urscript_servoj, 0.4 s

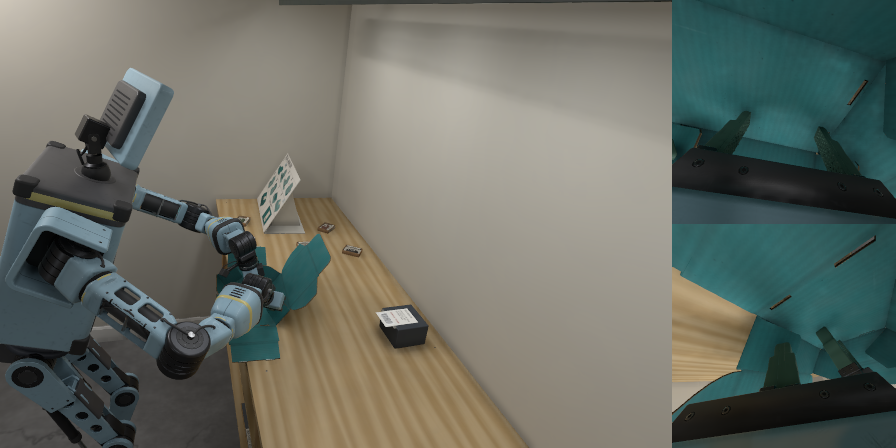R joints 78 41 -71 99 69 -49 -4, 553 -94 903, 36 56 -75, -85 53 -1, 0. L joints 80 15 -74 89 48 -91 64, 525 36 867, 25 -1 -97, 5 100 0, 89. Torso joints 461. Base. Camera 283 -1270 1754, 33 85 -41, 94 -32 10
servoj([1.3637, 0.7070, -1.2478, 1.7356, 1.1968, -0.8597, -0.0663]) # right
rq_move(255) # right
servoj([1.4029, 0.2667, -1.2829, 1.5545, 0.8457, -1.5803, 1.1237]) # left
rq_move(48) # left
set_torso([0.461])
set_base([0.000, 0.000, 0.0000])

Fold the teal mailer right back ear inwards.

servoj([1.3990, 0.8459, -1.1826, 1.9011, 1.2899, -0.9215, -0.0627]) # right
servoj([1.3915, 0.2643, -1.2925, 1.5344, 0.8393, -1.5613, 1.1162]) # left
rq_move(47) # left
set_torso([0.460])
set_base([0.000, 0.000, 0.0004])
